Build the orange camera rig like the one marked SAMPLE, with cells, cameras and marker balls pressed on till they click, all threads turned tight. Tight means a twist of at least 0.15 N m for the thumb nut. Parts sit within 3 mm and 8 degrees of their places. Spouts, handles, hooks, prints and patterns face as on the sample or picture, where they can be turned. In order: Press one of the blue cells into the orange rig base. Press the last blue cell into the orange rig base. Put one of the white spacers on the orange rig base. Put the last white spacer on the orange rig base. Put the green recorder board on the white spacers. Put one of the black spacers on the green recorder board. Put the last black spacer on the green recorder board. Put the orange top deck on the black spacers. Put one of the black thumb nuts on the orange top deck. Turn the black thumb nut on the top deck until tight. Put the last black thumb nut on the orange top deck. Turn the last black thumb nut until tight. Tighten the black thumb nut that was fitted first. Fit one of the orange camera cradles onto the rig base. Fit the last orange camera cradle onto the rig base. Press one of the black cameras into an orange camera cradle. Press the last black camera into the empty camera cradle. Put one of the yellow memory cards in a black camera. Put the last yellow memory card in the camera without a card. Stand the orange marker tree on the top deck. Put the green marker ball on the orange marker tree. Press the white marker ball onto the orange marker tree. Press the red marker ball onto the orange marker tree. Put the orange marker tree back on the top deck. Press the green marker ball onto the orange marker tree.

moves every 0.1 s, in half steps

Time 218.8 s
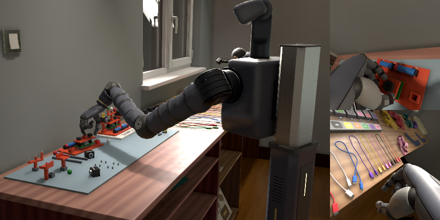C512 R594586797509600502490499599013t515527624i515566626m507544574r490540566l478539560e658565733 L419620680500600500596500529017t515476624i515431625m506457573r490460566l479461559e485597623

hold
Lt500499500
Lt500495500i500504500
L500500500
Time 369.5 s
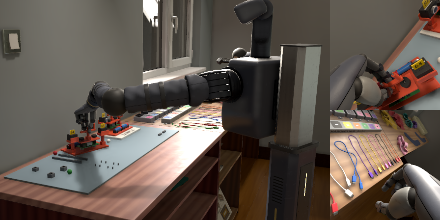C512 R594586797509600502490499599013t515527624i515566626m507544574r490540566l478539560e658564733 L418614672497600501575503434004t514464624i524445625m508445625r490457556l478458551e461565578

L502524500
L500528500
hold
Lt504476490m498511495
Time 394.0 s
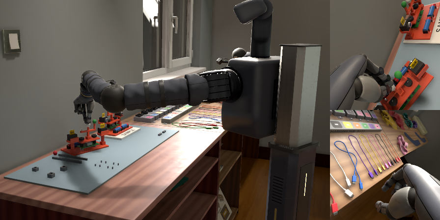C512 R594586798509600502490499600013t515527624i515566626m507544574r490540566l478539560e659564733 L418603672500600500545500411000t515458624i524450625m506451624r490460564l479461558e460562577

L500526500i496515493m499511494r500500497l500500498
L500532500t502481492i497513495m499508496r500500497l500500498
L498532498t502487495i499511496m500505498r500500497l500500498
Lt502493497i501509497m501502499r500499498l500499498
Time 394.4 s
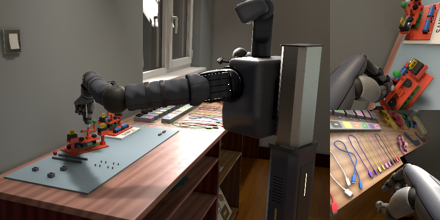C512 R595586797508600502490499600013t515527624i515566626m507544574r490540566l478539560e659564733 L419604672499600501545502411000t514456623i522450626m504453624r490460561l479460555e461562577

Lt501496499i499505498m501501500l500499500
L498530498m501501500r499499501l500500501
hold
Lr500500502l500501502
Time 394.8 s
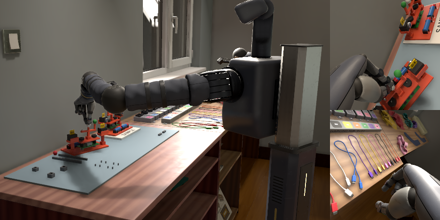C512 R595586797508600502490499600013t515527624i515566626m507544574r490540566l478539560e659564733 L419604672499600501546501411000t515458624i524452625m506453624r490459560l478460555e461562577

hold
L498526498498500498500r500500501
L498508498498498498500t500500499i500498500m501496500r500500502l501500501
L494486497500494500500t500509500i501489501m501487501l501500502
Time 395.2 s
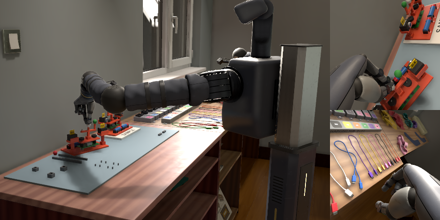C512 R594586797509600502490499600013t515527624i515566626m507544574r490540566l478539560e659564733 L419604672500600501546501411000t515459624i524451625m506451624r490459562l479460557e461562577

L487470494502482500500t500515500i500487500m500481501r500501503l500500502
L479458487502468498500t500514501i501484501r500500502l500500502
L471458478502454498500i500488500m500491501r500500502e496476499
L461464475502440496500e498478502
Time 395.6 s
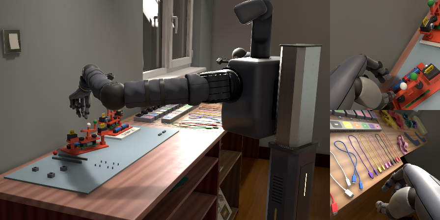C512 R594586798509600502490499600013t515527624i515566626m507544574r490540566l478539560e658565733 L413596669500600503568502427024t515473624i524434626m506433625r490460565l479461559e460559576

L455470472502432496500r500500501l500500501e497480510
L453476472502430496500
L454490470502430498500
L453508472504430499500
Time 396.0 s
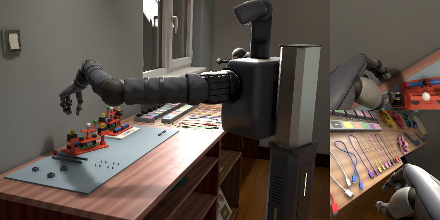C512 R594586798509600502490499600013t515527624i515566626m507544574r490540566l478539560e658565733 L403592663501600505595501470026t515474624i524433626m507433625r490460566l478461560e460556579

L454534470504430499500
L454554470504430499500
L455568472504430501500
L457572474504430501500
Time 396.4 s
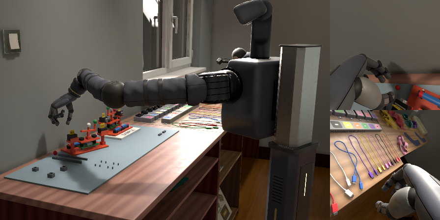C512 R594586798509600502490499600013t515527624i515566626m507544574r490540566l478539560e658565733 L393604656498600509598500521026t515474624i524433626m507433625r490460566l478461560e460560586

L463574475502440502500e505518555
L468574480502452502500e507520553
L480572485502468502500
L489570493502480500500
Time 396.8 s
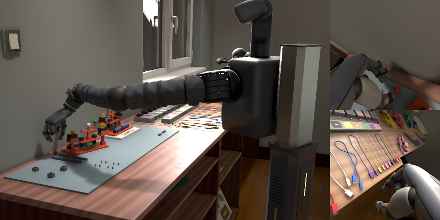C512 R594586798509600502490499600013t515527624i515566626m507544574r490540566l478539560e659564733 L388620653495599509586500551026t515474624i524433626m507433625r490460566l478461560e462565596

L494558497
L498546500
L500524500
L502508500
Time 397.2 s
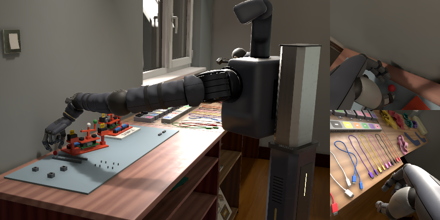C512 R594586798509600502490499600013t515527624i515566626m507544574r490540566l478539560e659564733 L387628652494599509585500553026t515474624i524433626m507433625r490460566l478461560e463569599

hold
hold
L500502500
L500508500
L500514500
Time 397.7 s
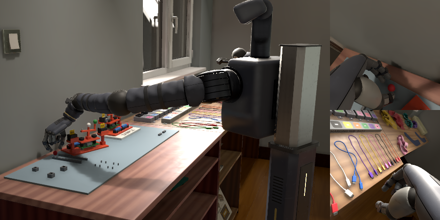C512 R594586798509600502490499600013t515527624i515566626m507544574r490540566l478539560e659564733 L387628652494599509585500553026t515474624i524433626m507433625r490460566l478461560e463570599

L500518498
L500518498
L500518500
L500510500
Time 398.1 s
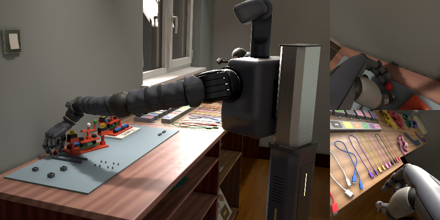C512 R594586798509600502490499600013t515527624i515566626m507544574r490540566l478539560e659564733 L387632652495599509585500553026t515474624i524433626m507433625r490460566l478461560e464571600

hold
hold
Lt500494500i500507500m500505500
L500500500
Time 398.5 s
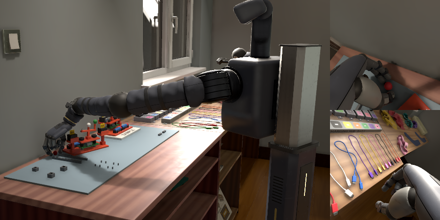C512 R594586798509600502490499600013t515527624i515566626m507544574r490540566l478539560e658564733 L387633652494599509585500553021t515471625i524436626m507435626r490460566l478461560e464572600

Li500507500m500506500
Lt500495500i500507500m500506500
Lt500496500i500507500m500506500
Lt500498500m500506500
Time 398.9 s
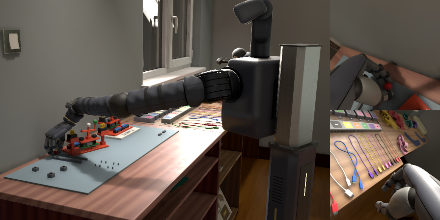C512 R594586798509600502490499600013t515527624i515566626m507544574r490540566l478539560e658564733 L387633652494599509585500553011t515468625i525443627m507441626r490460566l478461560e464571600

Lt500497499i499504499m500502499
Lt501491497i499504498m499502498r500500499l501500499
Lt501486495i498505497m499503497r500500497l501500497
Lt501486496i498506498m499505498
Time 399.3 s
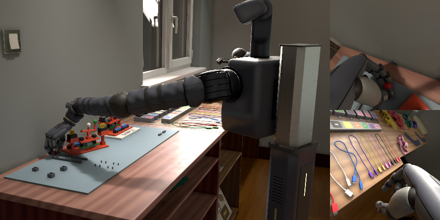C512 R594586798509600502490499600013t515527624i515566626m507544574r490540566l478539560e659564733 L387633652494599509585500553009t515466624i524443626m506441625r490460564l479461558e464572600

Li498508498r500500497
Lt502489497i498508497m500506498r500500497l501500498
Ll501500498
Lr500500497l500500498
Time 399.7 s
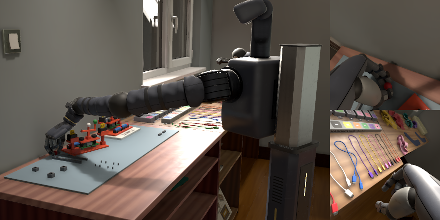C512 R594586798509600502490499600013t515527624i515566626m507544574r490540566l478539560e659564733 L387633652494599509585500553009t515466624i524443626m506442625r490460561l479460555e464572600

Lr500500497l500500498
L500494500
L500484500r500499497l500499498
L500468500
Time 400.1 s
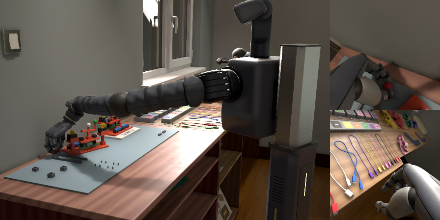C512 R594586798509600502490499600013t515527624i515566626m507544574r490540566l478539560e659564733 L387631652494599509585500553009t515466624i524443626m506442625r491459558l479460553e464571600

L500450498
L504434501500502500500r499499499l500499499
L509422505500506500500e491464477
L523418511498516500500e487460472
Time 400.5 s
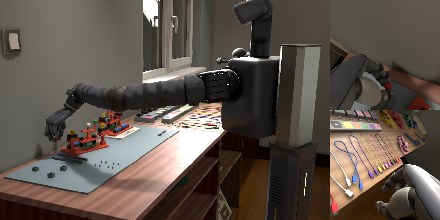C512 R594586798509600502490499600013t515527624i515566626m507544574r490540566l478539560e659564733 L388618653494599510586500551009t515466624i524443626m506442625r490459557l478459552e462566596

L538416519498528500500r500498499l500499499
L557424530498540500500
L574440538500550500500
L579468541498552500500
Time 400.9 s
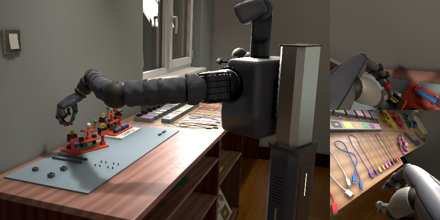C512 R594586798509600502490499600013t515527624i515566626m507544574r490540566l478539560e658564733 L402601660497599510598501521009t515466624i524443626m506442625r490457556l478458551e460560587

L572496538498550498500
L557520530500540498500
L536530519500526500500
L517526510500514500500
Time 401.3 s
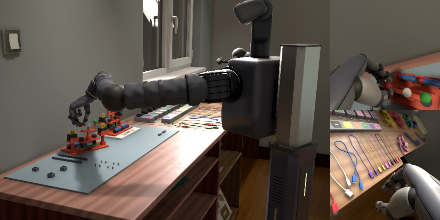C512 R594586798509600502490499600013t515527624i515566626m507544574r490540566l478539560e658564733 L412604665499600509600501497009t515466624i524443626m506442625r490457556l478458551e460562582

L506514503
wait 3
L500500500
L500502502
L500506502
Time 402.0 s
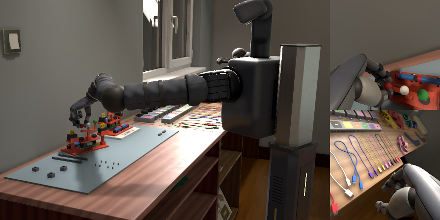C512 R594586798509600502490499600013t515527624i515566626m507544574r490540566l478539560e658564733 L413606665500600509600501495009t515466624i524443626m506442625r490457556l478458551e460562581

L500508500e500496500
L500508498
L500506498
L500508500
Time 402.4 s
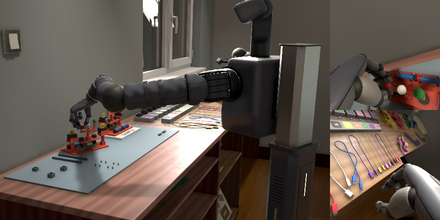C512 R594586798509600502490499600013t515527624i515566626m507544574r490540566l478539560e659564733 L413608665500600509600501495009t515466624i524443626m506442625r490457556l478458551e460562581

L500508500
L500508500
hold
hold
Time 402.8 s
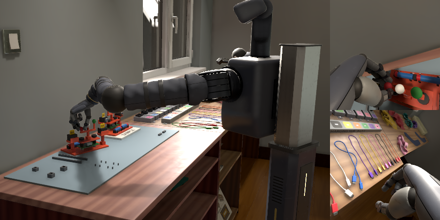C512 R594586798509600502490499600013t515527624i515566626m507544574r490540566l478539560e659564733 L412609665499600509600501495009t515466624i524443626m506442625r490457556l478458551e460563581

L502500500500500498500
hold
L500500500
hold
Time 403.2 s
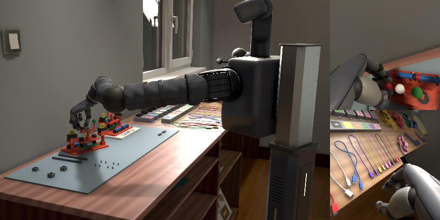C512 R594586798509600502490499600013t515527624i515566626m507544574r490540566l478539560e659564733 L413609665500600509600500495009t515466624i524443626m506442625r490457556l478458551e460563581

Lt500494499i500504499m500503499
L500498500t500499500i500501500m500501500
Lt500501500i500498500m500498500
Lt500502500i499497500m500497500
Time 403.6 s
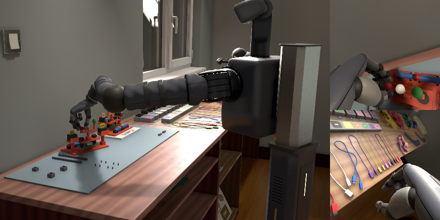C512 R594586798509600502490499600013t515527624i515566626m507544574r490540566l478539560e659564733 L413609665500600509600500495011t514468625i524443626m506441626r490457556l478458551e460563581

Lt500504500i500496500m500496500
Lt500505500i500492500m500494500r500501502l500501501
L500496500t501503499i500493499m500494499r500504504l501502505
L500490500i500496499m500497499r500501505l500502503
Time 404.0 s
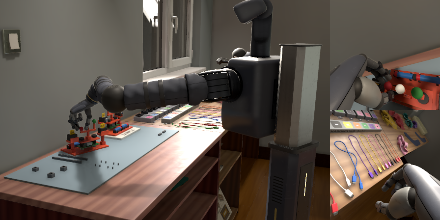C512 R594586798509600502490499600013t515527624i515566626m507544574r490540566l478539560e659564733 L413609665500600509600500495022t514472625i524435626m506435625r490458558l478459552e460562581

L500480500t500499500r500501503l501502505
L500474498i500501500r500499505l501501504
L500478498l501501504
Ll500500502
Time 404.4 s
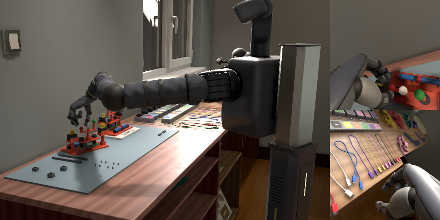C512 R594586798509600502490499600013t515527624i515566626m507544574r490540566l478539560e659564733 L413605665500600509600500495022t515471624i524435625m506434625r490459563l479461558e460561581

Lr500500502l500500502
L500500500l500500501
Lr500501501
L502498502500494498500t500509500i500491500m500492500r500501501
L503494504499484494500t500517500i500483500m500484500
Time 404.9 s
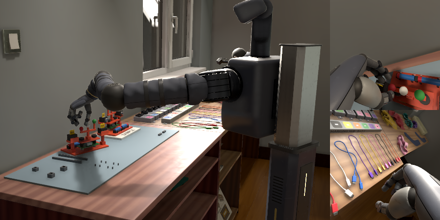C512 R594586798509600502490499600013t515527624i515566626m507544574r490540566l478539560e659564733 L413604665501600509600500496025t515473625i524433625m506433625r490460566l479461560e460561582

L505490507498470488500t500517500i500484500m500484500
L507484511496454481500i500490500
L510478515499442476500
L512476516502432472500e508480580
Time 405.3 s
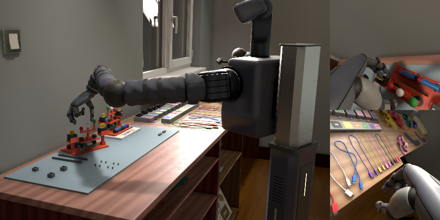C512 R594586798509600502490499600013t515527624i515566626m507544574r490540566l478539560e659564733 L414602667509599509597489521056t514489625i524418625m506417625r490460566l479461560e461560593

L512480514504432470500e511480574
L513488512507438475500e511488558
L511500509507452481500
L507512505506468487500
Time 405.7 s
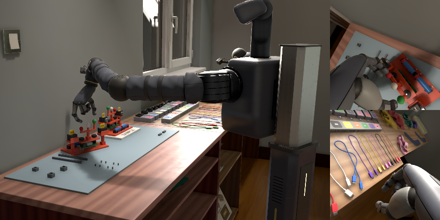C512 R594586798509600502490499600013t515527624i515566626m507544574r490540566l478539560e659564733 L418599671522595522570469564058t514490625i524417625m506417625r490460566l479461560e463557606

L504514502503482492500
hold
hold
L500500500
hold
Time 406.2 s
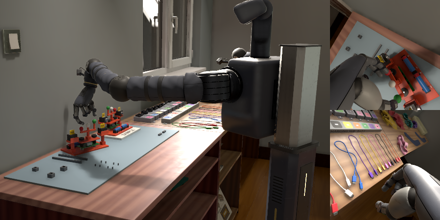C512 R594586798509600502490499600013t515527624i515566626m507544574r490540566l478539560e658564733 L418600671523594525564466569058t514490625i524417625m506417625r490460566l479461560e463558607

L498502500
L498506500500502498500
L498512500500504498500
L500514502
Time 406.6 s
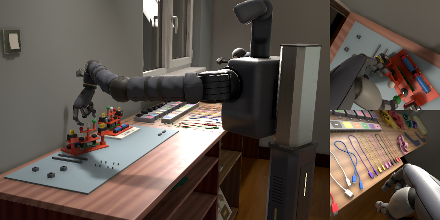C512 R594586798509600502490499600013t515527624i515566626m507544574r490540566l478539560e658564733 L418602671525594525565465568058t514490625i524417625m506417625r490460566l479461560e463558608

L500514500
L500512500
L500514500500498500500
L502520498502496500500t501500500
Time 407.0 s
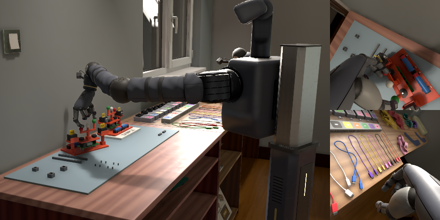C512 R594586797509600502490499600013t515527624i515566626m507544574r490540566l478539560e658564733 L418604671524594525564465568057t514490624i524418625m506419624r490460566l479461560e463559608

L502528498t501499500m501499501
L500534498500498498500m501497502
L498540498i499497500
L496544498i498495500m502494502
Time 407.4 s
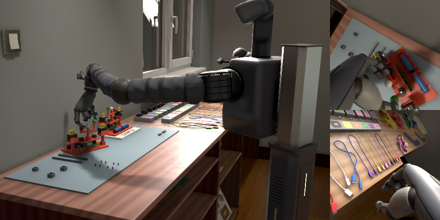C512 R595586797508600502490499600013t515527624i515566626m507544574r490540566l478539560e659564733 L419605672524593527564464568056t515493624i525422625m505422624r490460566l479461560e463561607

L495546495t500495500i498493500m502492502
Li497492501m503491502
Lt500493501i497491501m503490502
Lt500492501i496490501m504489502
Li496489500m504488502
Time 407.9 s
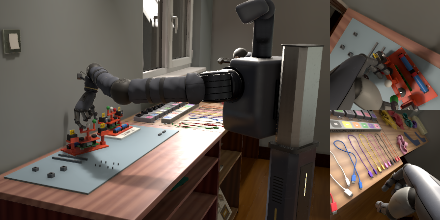C512 R595586797508600502490499600013t515527624i515566626m507544574r490540566l478539560e659564733 L419605672523593528564464568057t515493624i525421626m505421625r490460566l479461560e463561607

L495546495t500492500i496488499m504487501
Lt501491501i495488499m505487501
L493548495499500496500i495488499m505487501
L493550493499498494500i494488499m506487501
L493552493499498494500
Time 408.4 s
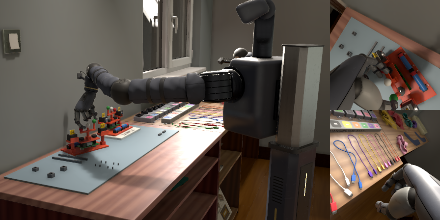C512 R596586797508600502490499600013t515527624i515566626m507544574r490540566l478539560e659564733 L419605672524592530564462567057t515490624i525418625m505418625r490460566l479461560e463561606

Lt500492500
L493554493i493489499m507488501
hold
Li493489499m508488501
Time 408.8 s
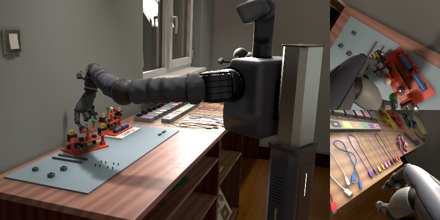C512 R596586797508600502490499600013t515527624i515566626m507544574r490540566l478539560e659564733 L419605672524592531563461567057t515489624i525418625m505417625r490460566l479461560e463562606

Lt500493501i493489499
Li493489499
Li492489499m508489502
L491554493492500497500
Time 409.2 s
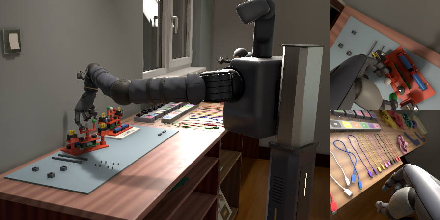C512 R596586797508600502490499600013t515527624i515566626m507544574r490540566l478539560e659564733 L419605672524592531563461567057t515489624i525418625m505416625r490460566l479461560e463562606

L491554493488500502500i492488499
L491552493487500504500m509490501
hold
L489550493t500494500i493490499m507493500
